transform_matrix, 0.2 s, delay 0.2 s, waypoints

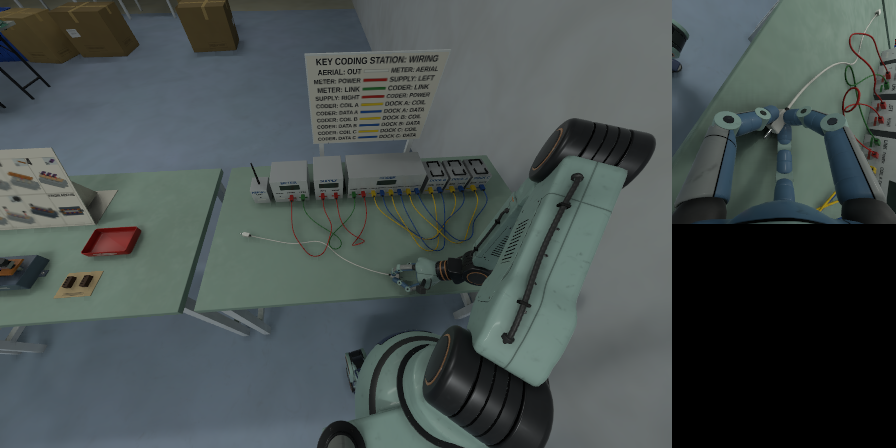R 279 -63 19, 31 67 -67, 93 -7 37, 10, tips 0 -15 145, 7 4 142, -13 8 145. Base. Head -11 56. Camera 39 196 767, 54 -11 -83, -19 -98 0
matrix: -0.203 0.928 0.312 0.279 0.736 -0.066 0.674 -0.063 0.646 0.367 -0.669 0.019; gripper: 0.010; thumb: 0.000 -0.015 0.145; index: 0.007 0.004 0.142; middle: -0.013 0.008 0.145
base: 0.000 0.000 0.000
head: -0.196 0.983

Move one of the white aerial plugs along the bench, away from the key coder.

matrix: -0.203 0.928 0.312 0.280 0.737 -0.065 0.673 -0.062 0.645 0.366 -0.670 0.020; gripper: 0.013; thumb: 0.000 -0.018 0.145; index: 0.008 0.005 0.143; middle: -0.015 0.010 0.145
base: 0.000 0.000 0.001
